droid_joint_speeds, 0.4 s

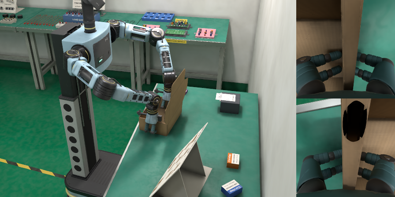R joints 82 33 -115 89 82 -61 -28, 467 -152 4, 0 -1 -100, 2 100 -1, 6, tips 19 -8 107, 19 14 107, -19 13 106, -19 -8 106. L joints 82 22 -114 81 86 -63 -31, 480 95 8, -1 2 -100, 6 100 2, 13, tips 19 14 107, 19 -15 106, -19 -16 106, -19 14 106. Torso joints 755. Base. Camera 1018 -1606 1193, -31 79 -53, 94 35 -2

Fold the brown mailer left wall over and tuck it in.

[0.00, 0.00, 0.00, 0.00, 0.00, 0.00, 0.00, 1.00, 0.000, 0.000, 0.000, 0.000, 0.000, 0.000, 0.000, 0.000, 0.000, 0.000, 0.000, 0.000, 0.00, 0.00, 0.00, 0.00, 0.00, 0.00, 0.00, 0.93, 0.000, -0.007, 0.005, 0.000, 0.005, 0.008, 0.000, 0.005, 0.007, 0.000, -0.004, 0.008, 0.000, 0.000, 0.000, 0.000]
